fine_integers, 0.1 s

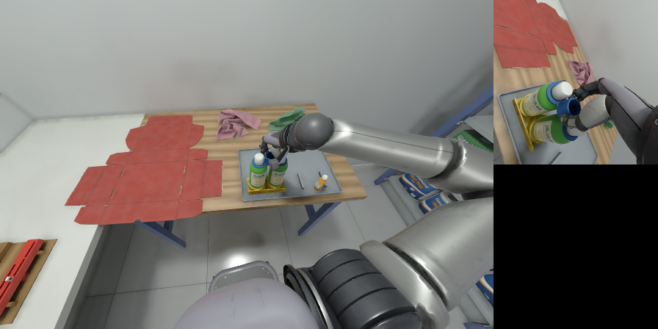R 413 -161 177, 0 -1 -100, 96 29 0, 29, tips 12 16 104, 21 57 105, 6 59 106, -8 36 47. Base. Camera 121 -19 573, 57 -14 -81, -23 -97 0
41338,-16086,17690,18644,25159,-147,2897,1182,1630,10439,2050,5712,10521,564,5861,10558,-819,3589,4725,0,0,0

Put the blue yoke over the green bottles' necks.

41339,-16288,20037,18633,25149,-137,3370,1182,1330,10439,2050,6013,10521,564,6161,10558,-814,3514,4794,-18,-6,1
